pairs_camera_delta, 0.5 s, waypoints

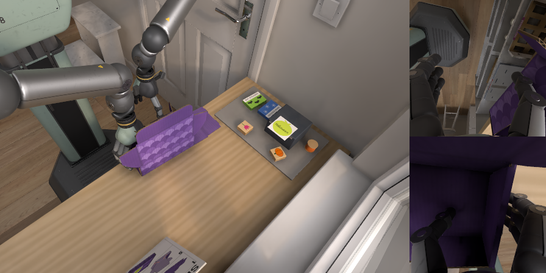R -230 62 914, 4 72 69, -67 53 -51, 77, tips 0 -48 145, 23 47 147, 0 47 147, -23 48 147. L -220 -105 1028, -11 66 74, 77 53 -36, 118, tips 0 69 145, 23 -67 147, 0 -67 147, -23 -67 147. Base. Camera 1608, 5 -56 -83

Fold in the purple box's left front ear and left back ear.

R: position x=-2 y=+6 z=+4 rotation rx=-0.9 ry=-0.4 rz=+0.3 grip=-4 thumb thumb_x=+0 thumb_y=+5 thumb_z=+0 index index_x=+0 index_y=+0 index_z=+0 middle middle_x=+0 middle_y=+0 middle_z=+0 ring ring_x=+0 ring_y=+0 ring_z=+0 | L: position x=+10 y=-17 z=+10 rotation rx=+0.6 ry=+2.1 rz=+4.7 grip=+1 thumb thumb_x=+0 thumb_y=+1 thumb_z=+0 index index_x=+0 index_y=+0 index_z=+0 middle middle_x=+0 middle_y=+0 middle_z=+0 ring ring_x=+0 ring_y=+0 ring_z=+0 | base forward=+0 left=+0 turn_left=+0.0
